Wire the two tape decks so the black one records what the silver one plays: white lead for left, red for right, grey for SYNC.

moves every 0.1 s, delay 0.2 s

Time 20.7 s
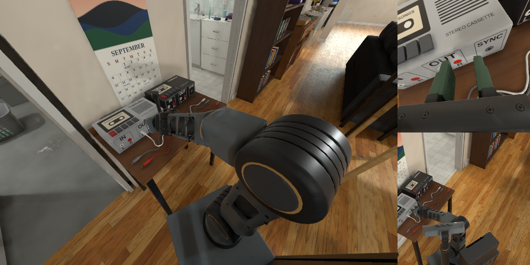C547 R450602361445554564578506562030e528538271

R512499514498508499500
R519499523497513499500
R524499528497516498500
R525499530497518497500
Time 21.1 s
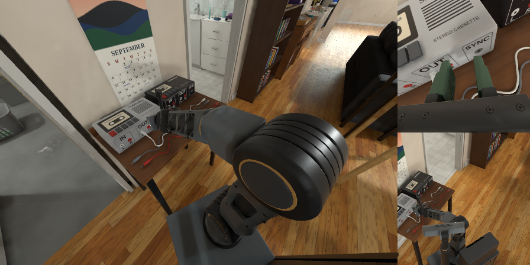C547 R454602365451555568583506555030e527537272

R524500531498518498500
R524501530498518498500
R525502530499518498500
R524502530499518498500
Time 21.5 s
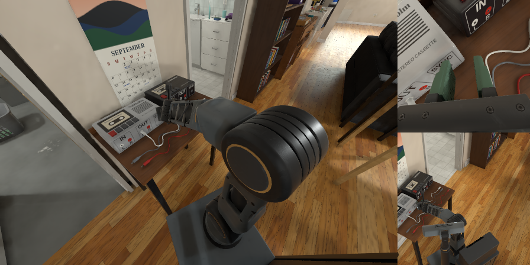C547 R464602378470559575594506533030e524537277

R524502530499518498500
R524503530499518498500
R524504530500518498500
R524504529501518498500
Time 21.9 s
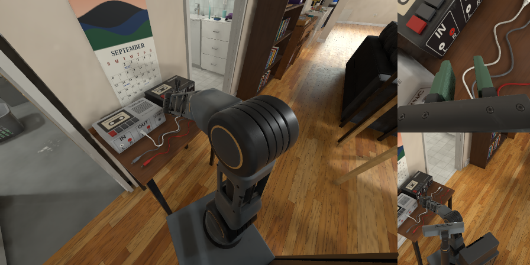C547 R474603391492561579600503507030e519538285

R523503529501518499500
R523504529502518499500
R523505529502518498500
R523506529503518498500
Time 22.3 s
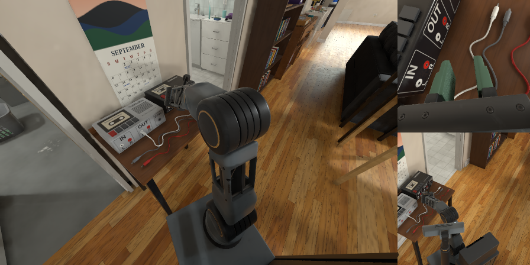C547 R485604403515561578598501480030e514541295

R523507528503518498500
R523508527504517498500
R519509523503514499500
R512510516502510499500
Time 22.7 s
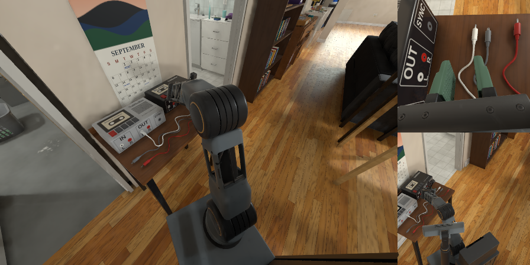C547 R495607416536558573589500455030e510546308

R507509509501506499500
R504507505501504499500
R503504503500502499500
hold
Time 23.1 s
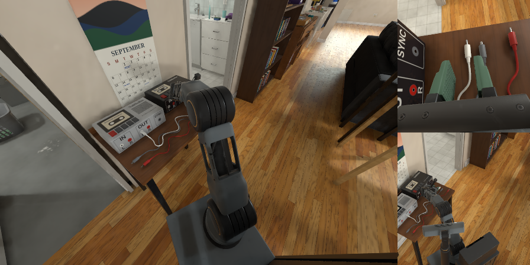C547 R501611423549555568581500442030e508551317

hold
R501500501
R507502511500501500500
R513506520
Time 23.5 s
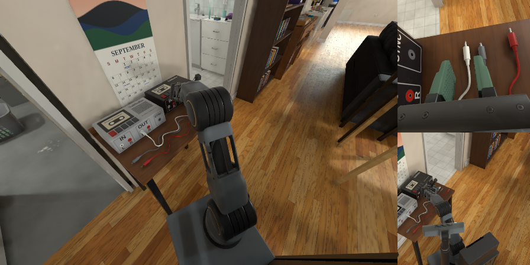C547 R501612424550555567580500440030e507552318

R514510520500501500500
R511510514
R506510508
R502510503
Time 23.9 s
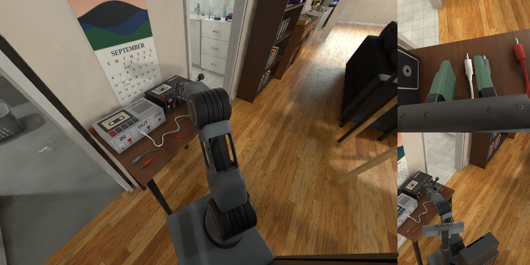C547 R506615431551555566579500439030e508556323

R500508500
R500506500
R500503500
hold
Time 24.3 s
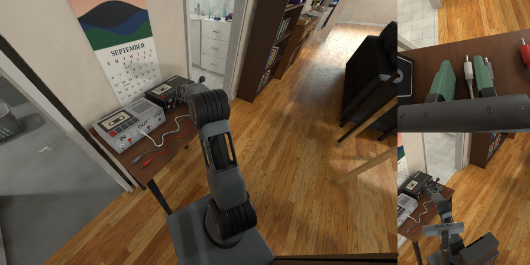C547 R507619432551554566579500439030e508558325

hold
R500501500500500501470
hold
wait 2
R499501501500500500500
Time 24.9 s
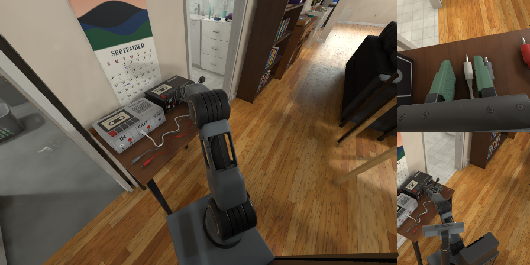C547 R507619432551555566579500439030e508558325

hold
hold
hold
hold
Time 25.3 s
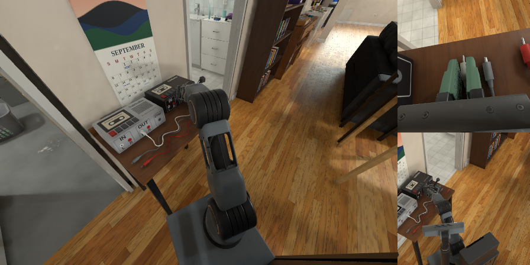C547 R507619432551555566579500439010e508558325

hold
R500488500502498501500
R499476499504494501500
R495474494503489501500
R491484490500485500500
R489489487499482499500
